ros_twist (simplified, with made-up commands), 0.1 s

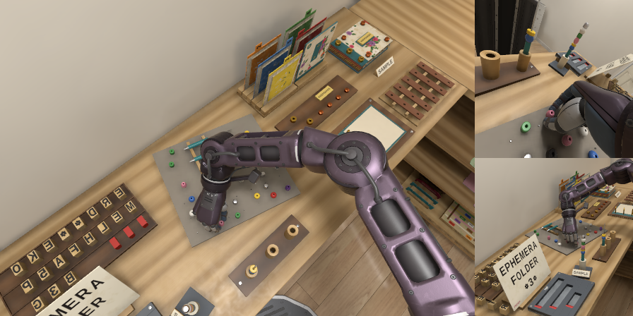R 437 25 19, -16 -14 -98, -66 75 0, 5, tips 13 26 105, 13 51 106, 5 37 63, -8 34 56, -18 32 50. Camera 269 70 737, 39 -18 -90, -37 -93 3

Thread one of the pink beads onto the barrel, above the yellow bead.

twist: {linear: {x: 0.002, y: -0.002, z: 0.005}, angular: {x: 0.00, y: 0.00, z: 0.00}}
gripper: {position: 0.000}
thumb: {thumb_x: 0.008, thumb_y: 0.020, thumb_z: -0.019}
index: {index_x: 0.009, index_y: -0.041, index_z: -0.017}
middle: {middle_x: 0.000, middle_y: 0.000, middle_z: -0.011}
ring: {ring_x: 0.000, ring_y: 0.000, ring_z: 0.000}
little: {little_x: 0.000, little_y: 0.000, little_z: 0.000}
